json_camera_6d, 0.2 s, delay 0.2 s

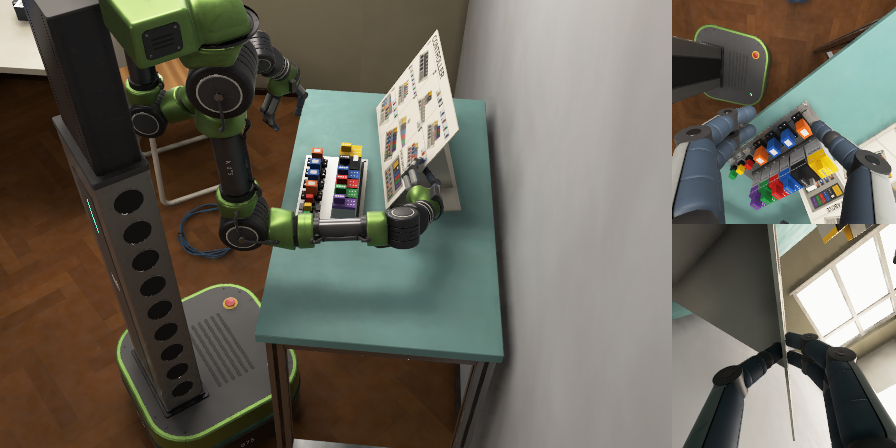R 206 -138 1729, -1 -76 65, -86 -33 -39, 0, tips 0 -7 145, 12 8 146, -12 8 147. L -128 -273 1831, -1 68 73, 76 -47 45, 61, tips 0 39 146, 12 -39 147, -12 -39 147. Base. Camera 1303, 1 -68 -73
{"right": {"position": [0.206, -0.138, 1.729], "rotation": [-0.506, 0.565, 0.651, -0.862, -0.327, -0.386], "gripper": 0.000, "thumb": [0.000, -0.007, 0.145], "index": [0.012, 0.008, 0.146], "middle": [-0.012, 0.008, 0.147]}, "left": {"position": [-0.128, -0.273, 1.831], "rotation": [-0.654, -0.555, 0.513, 0.756, -0.473, 0.452], "gripper": 0.061, "thumb": [0.000, 0.039, 0.146], "index": [0.012, -0.039, 0.147], "middle": [-0.012, -0.039, 0.147]}, "base": [0.000, 0.000, 0.000]}

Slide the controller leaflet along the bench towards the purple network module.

{"right": {"position": [0.206, -0.130, 1.722], "rotation": [-0.507, 0.565, 0.651, -0.862, -0.328, -0.387], "gripper": 0.000, "thumb": [0.000, 0.007, 0.139], "index": [0.012, -0.001, 0.143], "middle": [-0.012, -0.004, 0.142]}, "left": {"position": [-0.128, -0.273, 1.831], "rotation": [-0.654, -0.555, 0.513, 0.756, -0.473, 0.452], "gripper": 0.061, "thumb": [0.000, 0.039, 0.145], "index": [0.012, -0.038, 0.147], "middle": [-0.012, -0.039, 0.147]}, "base": [0.000, 0.000, 0.000]}
